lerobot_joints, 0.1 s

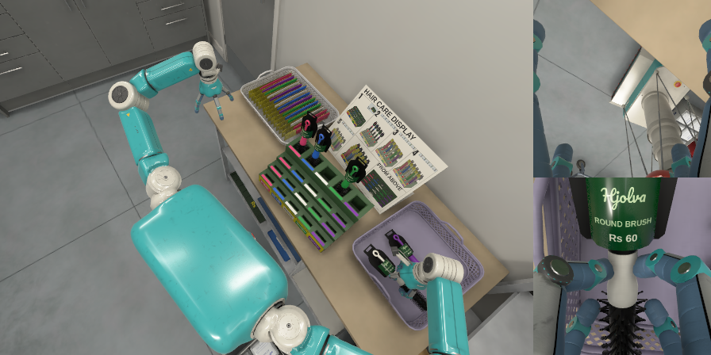R joints 95 94 -88 105 106 -83 78, 432 -445 87, 0 1 -100, 65 -76 0, 38, tips 0 -16 122, 19 0 122, 0 35 123, -35 0 122. L joints 78 96 -48 101 -71 108 12, 401 457 202, 0 -1 -100, 96 -30 1, 126, tips 0 73 123, 73 0 123, 0 -73 123, -73 0 123. Torso joints 323. Base. Camera 23 -188 981, 34 31 -89, 72 -69 4
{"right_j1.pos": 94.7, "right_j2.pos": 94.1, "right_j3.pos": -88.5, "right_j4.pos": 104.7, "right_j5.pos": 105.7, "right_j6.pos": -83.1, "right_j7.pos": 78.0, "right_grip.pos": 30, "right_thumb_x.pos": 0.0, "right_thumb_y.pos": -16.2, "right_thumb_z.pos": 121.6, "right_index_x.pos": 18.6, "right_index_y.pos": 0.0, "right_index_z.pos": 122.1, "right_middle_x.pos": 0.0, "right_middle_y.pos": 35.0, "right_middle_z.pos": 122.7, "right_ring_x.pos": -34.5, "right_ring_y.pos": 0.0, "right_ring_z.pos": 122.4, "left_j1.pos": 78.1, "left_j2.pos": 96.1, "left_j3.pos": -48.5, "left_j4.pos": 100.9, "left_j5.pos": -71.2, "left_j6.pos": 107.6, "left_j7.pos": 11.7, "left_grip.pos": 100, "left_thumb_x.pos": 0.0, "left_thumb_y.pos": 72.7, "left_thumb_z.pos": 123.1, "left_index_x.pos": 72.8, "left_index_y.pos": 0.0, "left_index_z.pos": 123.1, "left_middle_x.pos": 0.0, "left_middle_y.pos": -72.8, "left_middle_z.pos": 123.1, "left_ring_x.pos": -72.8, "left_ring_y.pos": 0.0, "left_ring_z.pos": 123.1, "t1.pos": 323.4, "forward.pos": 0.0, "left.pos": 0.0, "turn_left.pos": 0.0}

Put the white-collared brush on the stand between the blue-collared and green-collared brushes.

{"right_j1.pos": 98.6, "right_j2.pos": 94.6, "right_j3.pos": -84.1, "right_j4.pos": 103.0, "right_j5.pos": 108.1, "right_j6.pos": -90.7, "right_j7.pos": 63.3, "right_grip.pos": 18, "right_thumb_x.pos": 0.0, "right_thumb_y.pos": -6.2, "right_thumb_z.pos": 116.4, "right_index_x.pos": 2.5, "right_index_y.pos": 0.0, "right_index_z.pos": 113.5, "right_middle_x.pos": 0.0, "right_middle_y.pos": 17.2, "right_middle_z.pos": 117.3, "right_ring_x.pos": -16.9, "right_ring_y.pos": 0.0, "right_ring_z.pos": 117.1, "left_j1.pos": 78.1, "left_j2.pos": 96.2, "left_j3.pos": -48.5, "left_j4.pos": 100.9, "left_j5.pos": -71.2, "left_j6.pos": 107.6, "left_j7.pos": 11.7, "left_grip.pos": 100, "left_thumb_x.pos": 0.0, "left_thumb_y.pos": 72.7, "left_thumb_z.pos": 123.1, "left_index_x.pos": 72.8, "left_index_y.pos": 0.0, "left_index_z.pos": 123.1, "left_middle_x.pos": 0.0, "left_middle_y.pos": -72.8, "left_middle_z.pos": 123.1, "left_ring_x.pos": -72.8, "left_ring_y.pos": 0.0, "left_ring_z.pos": 123.1, "t1.pos": 323.4, "forward.pos": -0.1, "left.pos": 0.0, "turn_left.pos": 0.0}
